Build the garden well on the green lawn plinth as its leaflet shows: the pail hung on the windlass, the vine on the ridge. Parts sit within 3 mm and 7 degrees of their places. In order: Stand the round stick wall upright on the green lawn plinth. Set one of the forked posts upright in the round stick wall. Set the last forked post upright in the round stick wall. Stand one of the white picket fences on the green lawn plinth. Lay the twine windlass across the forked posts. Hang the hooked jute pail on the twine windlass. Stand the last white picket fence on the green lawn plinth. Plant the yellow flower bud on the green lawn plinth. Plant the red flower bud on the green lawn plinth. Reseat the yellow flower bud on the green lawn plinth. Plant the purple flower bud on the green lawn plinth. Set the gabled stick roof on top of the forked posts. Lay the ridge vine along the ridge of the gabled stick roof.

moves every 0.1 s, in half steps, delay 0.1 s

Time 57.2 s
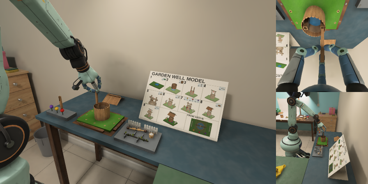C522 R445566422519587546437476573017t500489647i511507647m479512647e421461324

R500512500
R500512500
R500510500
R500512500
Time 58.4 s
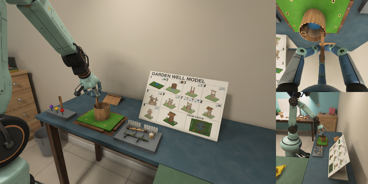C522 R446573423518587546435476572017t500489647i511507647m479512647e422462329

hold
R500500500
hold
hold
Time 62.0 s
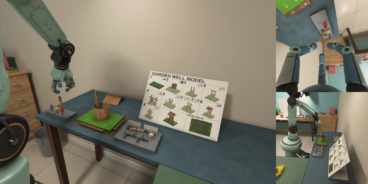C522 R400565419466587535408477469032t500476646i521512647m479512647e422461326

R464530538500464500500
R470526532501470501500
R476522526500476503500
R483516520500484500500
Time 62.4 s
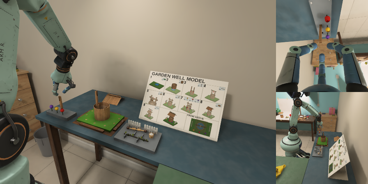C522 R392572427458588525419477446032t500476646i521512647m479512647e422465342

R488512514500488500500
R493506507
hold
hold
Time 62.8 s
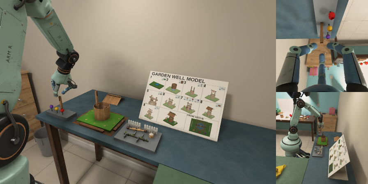C522 R389575430456588520425476438032t500476646i521512647m479512647e421468348

hold
hold
R500516500
R500532500500498500500
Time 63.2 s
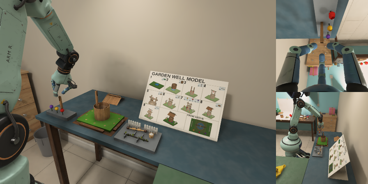C522 R388575430456587520425476438032t500476646i521512647m479512647e421468348

R500538500
R501536501
R500534500
R500530500
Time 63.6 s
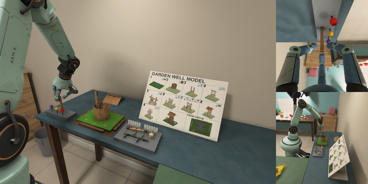C522 R389583430456587520425476438032t500476646i521512647m479512647e421470353

R500526500
R500520500
R500510500
hold
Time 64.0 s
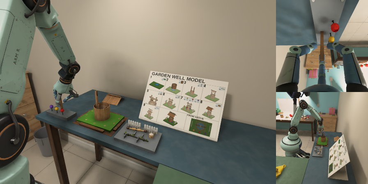C522 R389588430456587520425476438032t500476646i521512647m479512647e421472356

hold
Rt500505502i496498501
hold
Rt500506501i496498501
Rt500509499i495497500
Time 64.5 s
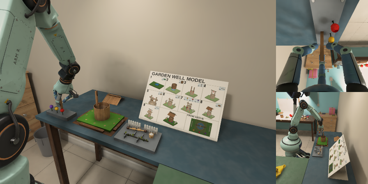C522 R388588430456587520425476438027t500480648i518511648m479512647e421472357

Ri494496499
Ri495497499
hold
Rt500501499i497498499
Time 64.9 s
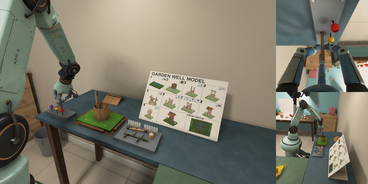C522 R388588430456587520425476438019t500488647i513508647m479512647e421472357

Rt500502498i496497498
Ri495496497
Rt500503498
Ri495496497
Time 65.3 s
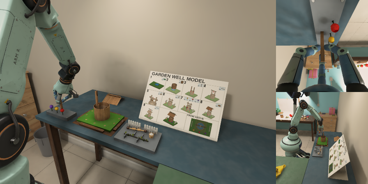C522 R388588430456587520425476438018t500488646i512507647m479512647e421472357

R500498500t500504499
R500482500
R501464499
R507454493500506500500
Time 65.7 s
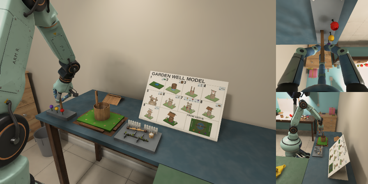C522 R389586430456587520425476438017t500488647i511507646m479512647e421471355

R516450485500512500500
R526446472500522500500
R536442462500530500500
R543442458500534500500
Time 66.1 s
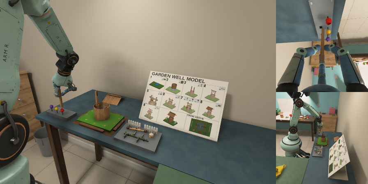C522 R393574425459587526418476448017t500488647i511508646m479512647e422466344

R545442457500536500500
R546444458499536499500
R546448458497536500500
R549456464497536500500
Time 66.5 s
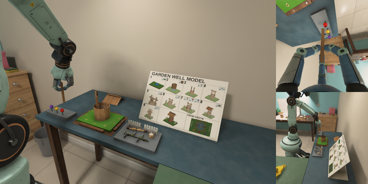C522 R403561416467587536407476472017t500488647i511508646m479512647e422461323

R554466470499536499500
R557476475499536499500
R560484478500536500500
R564492483500536500500
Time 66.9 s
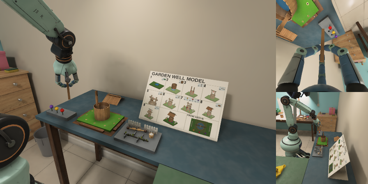C522 R416554410478587544403476499017t500488647i511508646m479512647e419460307

R565496487499536499500
R567502491499538499500
R567510497499538499500
R562516504499536499500
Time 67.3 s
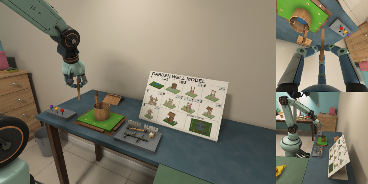C522 R431554407490587548407475526017t500488647i511508646m479512647e415460303

R561520511499536499500
R562524515499536499500
R563526519500538497500
R559526521501536499500
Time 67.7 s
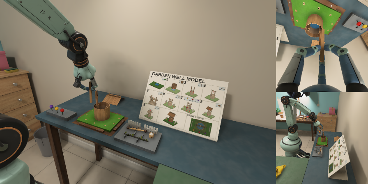C522 R445558410504588548417476551017t500488647i511508646m479512647e415460309

R555526522501534499500
R546524522499528499500
R537522518499522499500
R528516512501518499500
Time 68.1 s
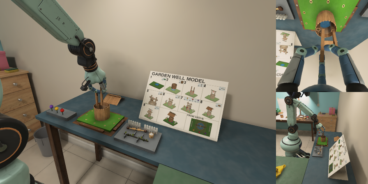C522 R456564415515588546431476569017t500488647i511508646m479512647e418460319

R520510509501512499500
R510506504
R503502500500502500500
hold
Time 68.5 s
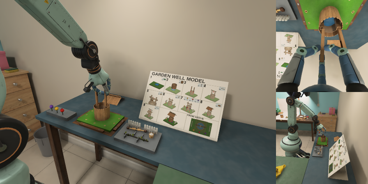C522 R460566416518587545436476573017t500488647i511508646m479512647e420461323

hold
hold
R500500500499500499500
R501504501497498494500
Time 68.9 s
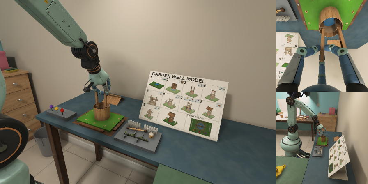C522 R460566416519587545437476574017t500488647i511508646m479512647e420461323

R501510501497496491500
R500512500
R500510500
R500510500
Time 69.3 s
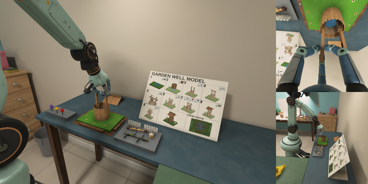C522 R460568416521587544435479573017t500488647i511508646m479512647e421461324

R500512500
R500512500
R501510501
R500510500
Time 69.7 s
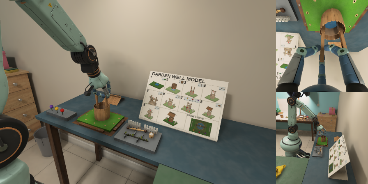C522 R460570416521587544435479573017t500488647i511508646m479512647e421461326

R500512500
R500512500
R500510500
R500510500
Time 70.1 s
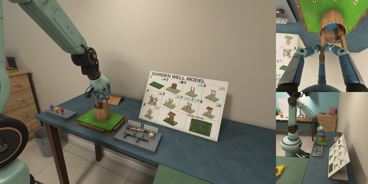C522 R460573416521587544435479573017t500488647i511508646m479512647e422462328

R500510500
R500506500
hold
hold
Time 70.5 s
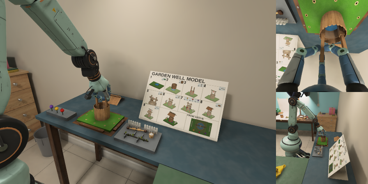C522 R460574416521587544435479573017t500488647i511508646m479512647e423462329

Rt500495499i504502500
hold
Rt500495499
Rt500494499i504502499
Rt500492501i505502500
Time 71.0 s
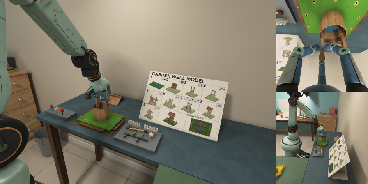C522 R460574416521587544435479573022t500484646i514509646m479512647e423462329

Rt500493501i506503500
Ri505502501
hold
hold
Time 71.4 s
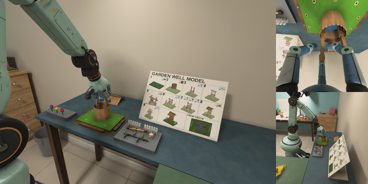C522 R460574416521587544435479573032t500476646i520512646m479512647e423462329

R500480500t500503500i498499500m503499500
R500458500t500505498i494496497m507496497
R500446500t500503500i498499500m502499500
R501444499500502500500t500505498i493496497m507496497
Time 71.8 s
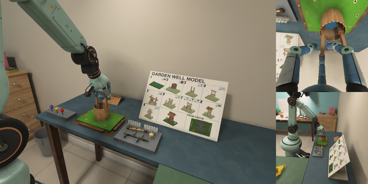C522 R460570416522587544435479573028t500478646i519511646m481511646e421461326

R511452495499508499500t500499501i501501501m498501501
R523462492496518499500t500503499i495497498m505497498
R533474488493526498500t500498502i503502502m497502502
R540482484494532497500
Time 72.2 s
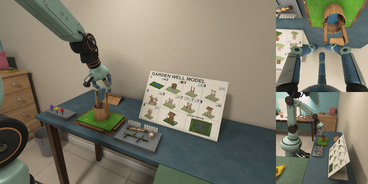C522 R463559415525588541440481577021t500480645i516509645m484509645e419461320

R544488479494534497500t500498501
R544490479494536497500
R544494482493536496500
R544500482493534496500m499500500
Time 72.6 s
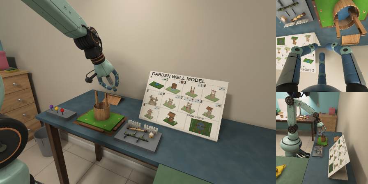C522 R472556411535589530461485591026t500479647i518511647m482510647e419461321

R541512482493534496500
R538526482493536498500
R536540485493536498500
R534550486493536496500
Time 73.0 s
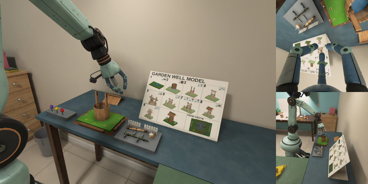C522 R482559406543589515486490599026t500479646i518511647m482510647e422462328

R530560488493534496500
R528566489494534497500
R527566488494534497500
R526566489494530497500
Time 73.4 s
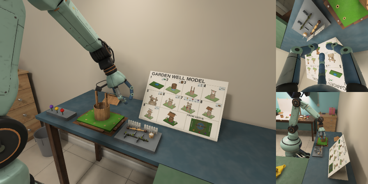C522 R489572403546589498513495599026t500479646i518511647m482510647e429466341

R520560492494526497500
R516550493496522499500
R511536495497516500500
R509524497499510499500
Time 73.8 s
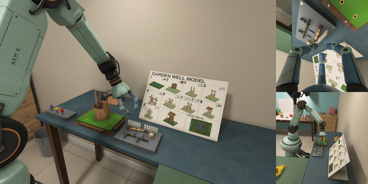C522 R494585401546588485533499594026t500479646i518511647m482510647e435472353

R504514499
hold
R499500499500500500500
hold
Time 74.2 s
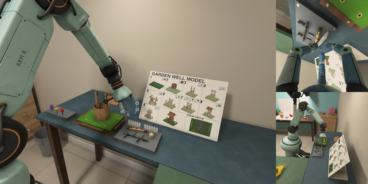C522 R495588400545587482538499593026t500479646i518511647m482510647e437474356

hold
R500516500
R500530500500502500500
R500536500
R500532500
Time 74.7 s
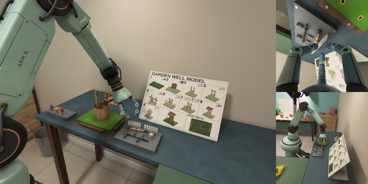C522 R495591400545587482538500592026t500479646i518511647m482510647e438475358

R500526500
R500520500
hold
hold
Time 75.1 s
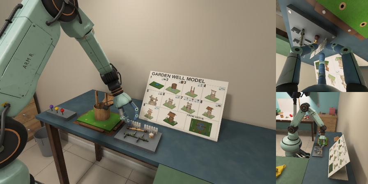C522 R495597400545587481539500592026t500479646i518511647m482510647e439478361

R500500500
hold
Rt500505500i496497500m505498500
hold
Rt500505500i495497500m505497500
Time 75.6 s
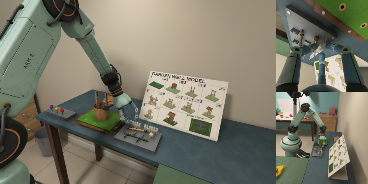C522 R495598400545587482539499592025t500480646i518510647m482510647e439478361

Rt500505500i495497500m505497500
Rt500505500i495498500m505497500
Rt500505500i495497500m505497500
Rt500505500i495497500m505497500
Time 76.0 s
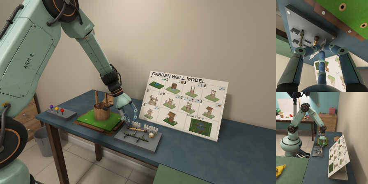C522 R495598400545587482539499592011t500487647i512507647m488507647e439478361

Rt500505500i495497500m505497500
Rt500499500i495497500m505497500
Rt500503499i497497498m504497498
Rt500506496i494495495m507495494
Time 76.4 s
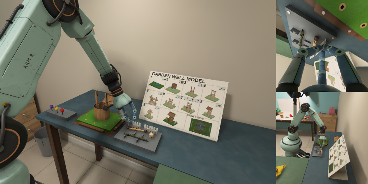C522 R495598400545587482539499592003t500490648i507505648m493505648e439478361

Rm507496495
Rt500508497i493495496m507495496
hold
Rt500507498m507495496
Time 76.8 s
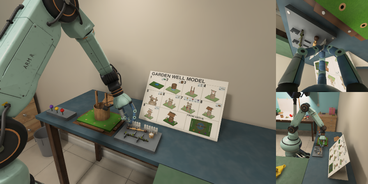C522 R495598400545587482539499592001t500490647i507505647m494504647e439478361

hold
hold
R500480500
R497460500500498500500
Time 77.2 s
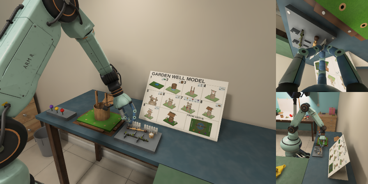C522 R495597400545587482539500592001t500491647i506505647m494505647e439478361

R491448503500494500500
R483442505500490500500
R469428511500480500500
R456416515500472500500
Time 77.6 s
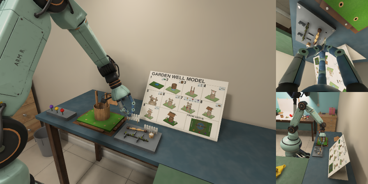C522 R492585401546587485533499595001t500491647i506505647m494505647e435473354

R449408516500468500500
R447408518499466501500
R443420519499466501500
R437434522500464500500
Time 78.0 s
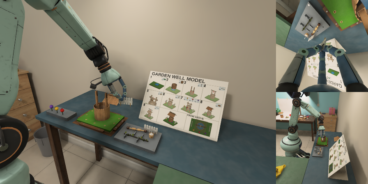C522 R480565405549587497508499600001t500491647i506505647m494505647e426465339

R433450523500462500500
R429462524501462501500
R429476524501464501500
R427484526500464500500
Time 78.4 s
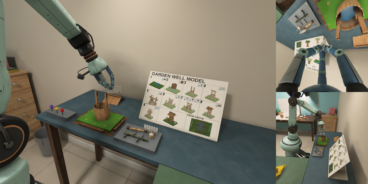C522 R465555410548587511479498598001t500491647i506505647m494505647e422462328

R425492526499462501500
R425496526500462503500
R425498526501462501500
R427502526501462501500
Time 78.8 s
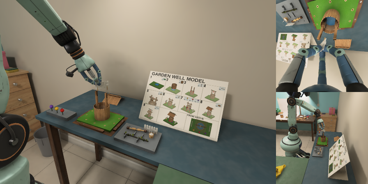C522 R448553416543587524452499588001t500491647i506505647m494505647e422461323

R429516524501462501500
R437532522501462501500
R452556516499462501500
R463580511499462501500
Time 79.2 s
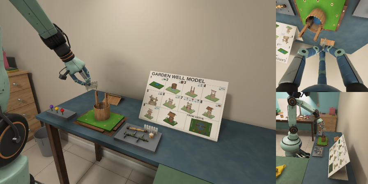C522 R433558422534587536429499571001t500491647i506505647m494505647e422461323

R476598510501464501500
R486604505501468501500
R493596501501474501500
R497584500501478501500
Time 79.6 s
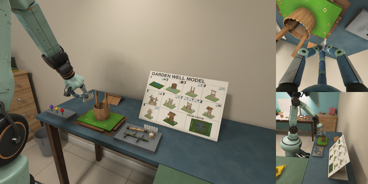C522 R428579424524587543413499550001t500491647i506505647m494505647e421463334

R500564497501484501500
R500544497499490501500
R500528497500494500500
R500518497500496500500
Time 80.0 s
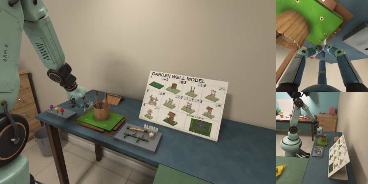C522 R427591424519587545409498541001t500491647i506505647m494505647e421466344

R500508500
hold
hold
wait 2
R503502500
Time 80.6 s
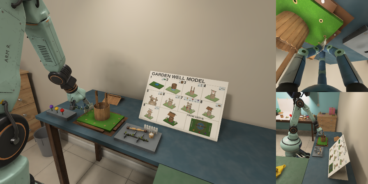C522 R427593424518587546408498539001t500491647i506505647m494505647e421467346

R504506501500498503500
R504510501
R503510503t500505497m508494495
R501510501
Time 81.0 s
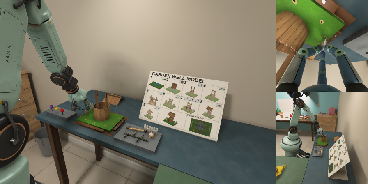C522 R428595424517587546408497538001t500491647i506505647m494505647e422467347

R500510500
R500510500m507495496
R500510500
R500510500
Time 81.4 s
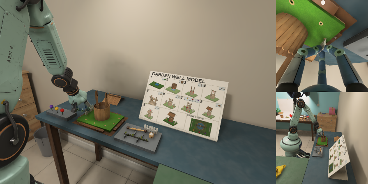C522 R428597424517587546408497538001t500490647i506505647m494504647e422468349

hold
R500500500
hold
hold
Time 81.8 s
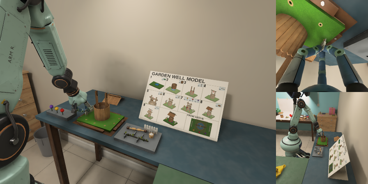C522 R428597424517587546408497538001t500490647i506505647m494504647e422469350

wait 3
Rt500505498i495496497m506496497
Rt500502499i498499499m502499499
Rt500499500i501500500m499500500
Rt500497500i503502500m497501500
Rt500495500i504502500m496502500
Rt500492499i507504499m492504499
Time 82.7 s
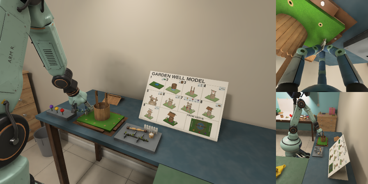C522 R428597424517587546408497538005t500488647i508506647m492505647e422469350

Rt500495500i506503500
Rt500498500m495502500
R500498500m498501500
R497486500i501500500
